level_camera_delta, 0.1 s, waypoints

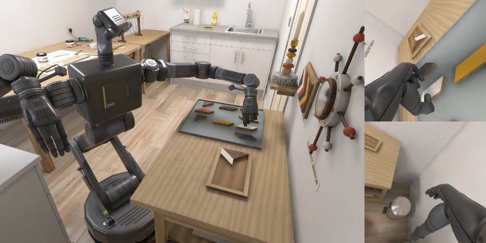R -359 404 535, 0 100 0, 71 0 -71, 96, tips 15 -12 123, 21 106 124, 4 106 125, -13 107 122, -28 104 102. L 349 621 993, 16 99 -6, 34 0 94, 22, tips 17 -21 106, 17 -72 108, 6 -44 74, -10 -40 66, -21 -39 59. Base. Camera 663, 1 53 85, 100 -2 0

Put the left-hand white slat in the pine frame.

R500501499 L504527505500498499501t500500501i500500500m500500500l500500500 B500499500
